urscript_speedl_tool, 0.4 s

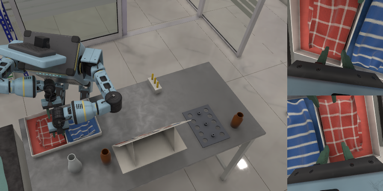R -508 1445 955, -1 92 -38, -90 -18 -40, 40. L -452 1446 825, -20 98 1, 90 18 40, 40. Base. Camera 2361, 3 79 62, 100 -4 0

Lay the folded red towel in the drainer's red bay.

speedl(in_tool([0.058, 0.048, -0.161, 0.00, 0.00, 0.00]), a=5) # right
rq_move(162) # right
speedl(in_tool([0.015, -0.050, -0.170, 0.00, 0.00, 0.00]), a=5) # left
rq_move(162) # left
set_base([0.000, 0.000, 0.000])
